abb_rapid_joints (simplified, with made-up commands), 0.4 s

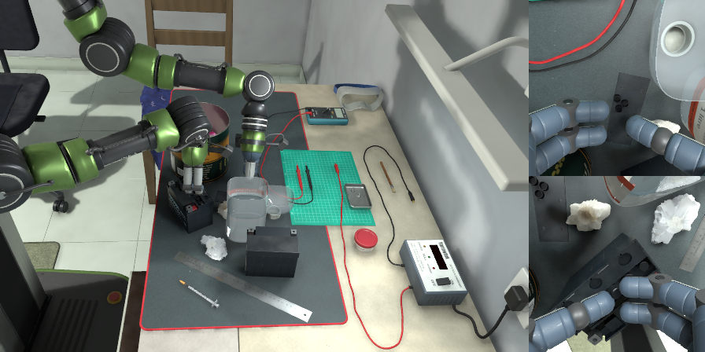R joints -34 8 86 28 -74 122, 447 68 102, 1 -10 -100, -2 -99 10, 4, tips 0 -11 129, 12 11 131, -12 9 130. L joints 1 19 64 41 -87 83, 573 150 67, -1 -1 -100, -4 -100 1, 14, tips 0 16 130, 12 -15 130, -12 -15 131. Torso joints 724. Base. Camera 555 -709 862, 5 74 -67, 100 0 7
T_ROB_R: MoveAbsJ [-34.4,7.7,86.4,27.8,-73.6,122.3], v10, fine, tool0;
T_ROB_R: g_MoveTo 3.6;
T_ROB_R: Set_thumb [0.0,-10.7,129.0];
T_ROB_R: Set_index [11.5,10.8,130.6];
T_ROB_R: Set_middle [-11.5,9.2,129.8];
T_ROB_L: MoveAbsJ [0.6,18.9,64.3,40.5,-87.0,83.4], v10, fine, tool0;
T_ROB_L: g_MoveTo 13.9;
T_ROB_L: Set_thumb [0.0,16.1,129.6];
T_ROB_L: Set_index [11.5,-14.8,130.5];
T_ROB_L: Set_middle [-11.5,-15.1,130.9];
Set_torso [723.9];
Set_base [0.0,0.0,0.0];

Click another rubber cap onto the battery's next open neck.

T_ROB_R: MoveAbsJ [-34.5,7.6,85.5,27.8,-72.5,121.8], v20, fine, tool0;
T_ROB_R: g_MoveTo 1.8;
T_ROB_R: Set_thumb [0.0,-10.3,127.7];
T_ROB_R: Set_index [11.5,9.2,129.6];
T_ROB_R: Set_middle [-11.5,9.8,129.4];
T_ROB_L: MoveAbsJ [0.2,20.2,57.4,40.3,-82.4,79.4], v80, fine, tool0;
T_ROB_L: g_MoveTo 14.1;
T_ROB_L: Set_thumb [0.0,16.6,129.6];
T_ROB_L: Set_index [11.5,-15.0,130.6];
T_ROB_L: Set_middle [-11.5,-15.9,130.8];
Set_base [0.1,0.0,0.0];
